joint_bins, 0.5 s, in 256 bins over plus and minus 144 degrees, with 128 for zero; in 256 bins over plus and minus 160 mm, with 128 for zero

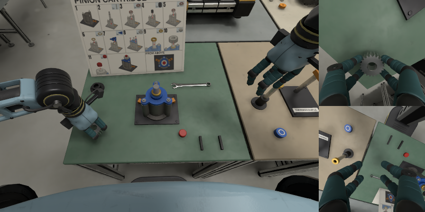R joints 90 77 -73 126 100 -104 -62, 369 -290 217, 0 0 -100, -38 93 0, 40, tips 19 -28 131, 19 28 131, -19 28 131, -19 -28 131. L joints 70 71 -86 138 -106 85 -60, 321 215 54, 0 0 -100, -62 -79 0, 39, tips 19 27 131, 19 -28 131, -19 -26 130, -19 27 131. Torso joints 662. Base. Camera 119 -2 545, 49 -1 -87, -3 -100 0

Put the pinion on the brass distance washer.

128 128 128 128 128 128 128 92 128 128 128 128 128 128 128 128 128 128 128 128 128 128 128 128 129 128 128 53 128 126 127 128 133 127 128 131 127 128 125 127 128 128 128 128
